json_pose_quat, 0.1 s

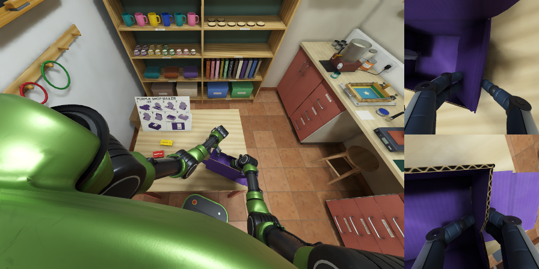R 435 -106 815, -1 -20 -98, -4 -98 20, 0, tips 0 -1 140, 12 11 143, -12 11 144. L 479 93 863, -26 -25 -93, -2 97 -26, 33, tips 0 26 145, 12 -24 147, -12 -26 147. Base. Camera 92 26 1812, 47 19 -86, 38 -93 0
{"right": {"position": [0.435, -0.106, 0.815], "rotation": [0.099, 0.995, -0.021, -0.003], "gripper": 0.000, "thumb": [0.000, -0.001, 0.140], "index": [0.012, 0.011, 0.143], "middle": [-0.012, 0.011, 0.144]}, "left": {"position": [0.479, 0.093, 0.863], "rotation": [0.132, -0.009, -0.983, 0.130], "gripper": 0.033, "thumb": [0.000, 0.026, 0.145], "index": [0.012, -0.024, 0.147], "middle": [-0.012, -0.026, 0.147]}, "base": [0.000, 0.000, 0.000]}

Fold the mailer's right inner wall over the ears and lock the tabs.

{"right": {"position": [0.433, -0.107, 0.807], "rotation": [0.096, 0.995, -0.021, -0.004], "thumb": [0.000, 0.011, 0.133], "index": [0.012, -0.002, 0.138], "middle": [-0.012, -0.010, 0.136]}, "left": {"position": [0.479, 0.091, 0.836], "rotation": [0.134, -0.018, -0.989, 0.062], "gripper": 0.031, "thumb": [0.000, 0.025, 0.146], "middle": [-0.012, -0.022, 0.147]}}
